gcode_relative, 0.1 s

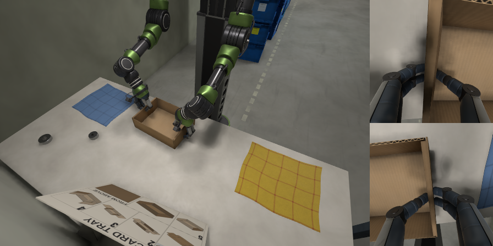R 530 -76 65, 0 -1 -100, 1 -100 1, 4, tips 0 -11 143, 12 10 145, -12 10 145. L 529 168 25, 1 -7 -100, 0 -100 7, 16, tips 0 15 143, 12 -18 145, -12 -17 145. Base. Camera 947 469 693, -54 -37 -76, -55 83 -2

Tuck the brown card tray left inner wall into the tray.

T1 G91 G1 X0.0 Y0.0 Z0.0 A0.0 B0.0 C0.0 S0.0
T2 G91 G1 X0.0 Y0.6 Z0.0 A-1.1 B0.0 C0.0 S0.8
